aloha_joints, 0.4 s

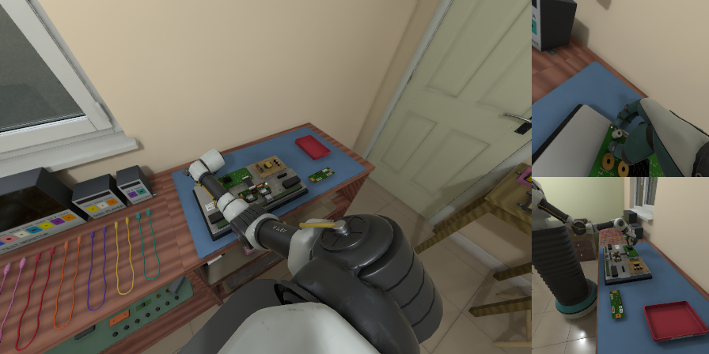R joints 40 5 56 -5 -59 14, 652 -298 76, 0 0 -100, 97 -26 0, 29, tips 15 25 125, 24 69 125, 7 69 125, -10 41 61, -22 40 55. Torso joints 409. Base. Head -46 46. Camera 53 -61 713, 48 -50 -72, -72 -70 1
[0.699, 0.079, 0.969, -0.088, -1.034, 0.250, 0.30, 0.015, 0.025, 0.125, 0.024, 0.069, 0.125, 0.007, 0.069, 0.125, -0.010, 0.041, 0.061, -0.022, 0.040, 0.055, 0.409, 0.000, 0.000, 0.000, -0.798, 0.799]

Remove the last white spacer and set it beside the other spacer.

[0.700, 0.084, 1.036, -0.080, -1.101, 0.241, 0.31, 0.016, 0.024, 0.125, 0.024, 0.068, 0.125, 0.007, 0.069, 0.125, -0.010, 0.041, 0.065, -0.022, 0.039, 0.058, 0.409, 0.000, 0.000, 0.000, -0.797, 0.799]
